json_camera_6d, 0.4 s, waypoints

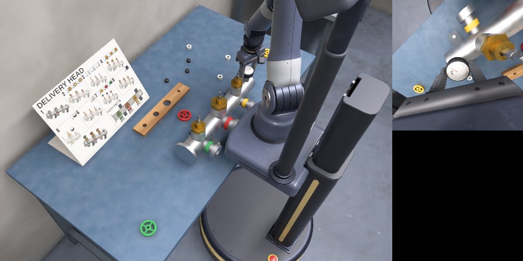R 213 -245 1505, -1 58 81, -81 47 -35, 53. Base. Camera 2026, 2 -58 -81
{"arm": {"position": [0.213, -0.245, 1.505], "rotation": [0.584, 0.664, -0.467, -0.812, 0.469, -0.349], "gripper": 0.053}, "base": [0.000, 0.000, 0.000]}

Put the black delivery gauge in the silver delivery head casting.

{"arm": {"position": [0.212, -0.246, 1.505], "rotation": [0.594, 0.658, -0.463, -0.804, 0.477, -0.354], "gripper": 0.068}, "base": [0.000, 0.000, 0.000]}
